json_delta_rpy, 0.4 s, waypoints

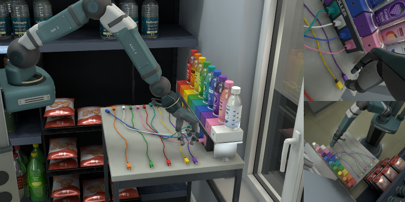R 540 -388 72, -15 -33 -93, 98 -18 -10, 11, tips 15 29 124, 15 65 125, 6 44 74. Base. Camera -174 -1384 752, 45 80 -39, 87 -48 1

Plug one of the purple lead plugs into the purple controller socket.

{"arm": {"position": {"x": 11.8, "y": -28.5, "z": -24.0}, "rotation": {"roll": 2.6, "pitch": -4.1, "yaw": -7.5}, "thumb": {"thumb_x": -0.3, "thumb_y": 0.1, "thumb_z": 0.1}, "index": {"index_x": -0.2, "index_y": 0.0, "index_z": 0.2}, "middle": {"middle_x": -0.2, "middle_y": -0.3, "middle_z": -0.2}}}
